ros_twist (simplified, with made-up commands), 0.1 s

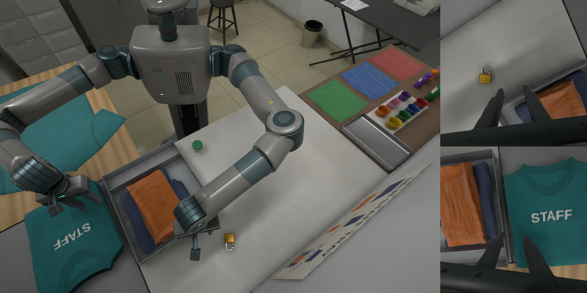R 596 -278 953, -1 3 -100, 31 -95 -3, 46. L 696 113 913, 0 3 -100, 20 -98 -3, 46. Base. Camera 833 168 1715, -52 2 -85, 2 100 1

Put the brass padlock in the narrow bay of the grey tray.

right_twist: {linear: {x: 0.075, y: -0.109, z: 0.029}, angular: {x: -0.06, y: 0.01, z: -0.25}}
right_gripper: {position: 0.046}
left_twist: {linear: {x: 0.012, y: 0.170, z: -0.031}, angular: {x: -0.08, y: 0.07, z: -0.33}}
left_gripper: {position: 0.046}
cmd_vel: {linear: {x: 0.000, y: 0.000}, angular: {z: 0.00}}
